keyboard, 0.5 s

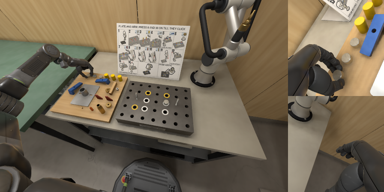R 469 252 101, 0 100 0, 37 0 93, 96, tips 15 -12 123, 21 106 124, 4 106 125, -13 107 122, -28 104 102. L -386 458 525, -1 100 -1, -70 -1 -71, 18, tips 15 -29 124, 24 -61 126, 6 -62 126, -10 -40 64, -21 -39 58. Base. Head 12 44. Camera 494, -3 80 60, 100 3 0

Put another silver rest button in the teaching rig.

L> r42 x16 thumb 0 -3 0 index -1 3 -1 middle 0 2 -1 ring 0 0 -3 little 0 -1 -3
